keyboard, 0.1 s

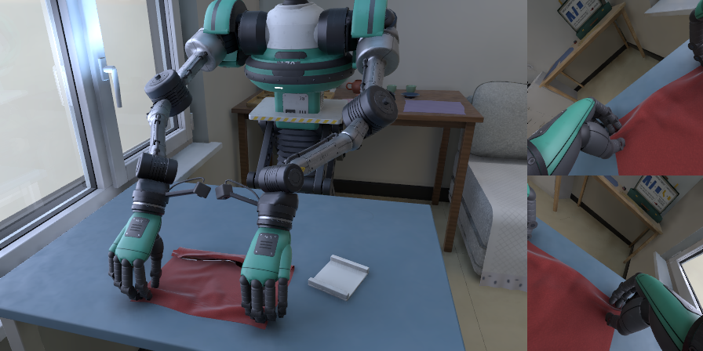R -224 463 581, 2 100 0, -30 0 -96, 16, tips 15 31 124, 21 61 126, 4 62 125, -13 59 122, -28 61 109. L -21 463 523, 1 100 0, 29 -1 96, 15, tips 14 -30 125, 21 -60 126, 4 -60 125, -13 -59 122, -28 -63 109. Base. Camera 478, -1 39 92, 100 3 0

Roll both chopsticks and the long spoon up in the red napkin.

R> x9 thumb 0 1 0 index 0 -3 0 middle 0 -1 0 ring 0 -2 0 little 0 -3 0 L> f1 w1 x13 thumb 0 -2 0 index 0 2 0 middle 0 2 0 ring 0 2 0 little 0 1 0
